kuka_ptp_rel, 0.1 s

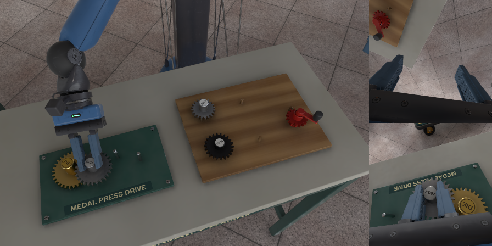R joints 37 15 66 36 -40 131, 604 -500 78, 77 -9 -63, -13 -99 -1, 24. L joints -4 26 89 0 -107 19, 606 179 216, 14 -1 -99, -25 97 -5, 94. Torso joints 832. Camera 908 -384 637, -50 17 -85, 33 94 -1

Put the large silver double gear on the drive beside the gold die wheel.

R: PTP_REL {A1 0.01, A2 0.31, A3 -1.48, A4 0.93, A5 0.91, A6 -1.19}
R: GRIP(0.4)
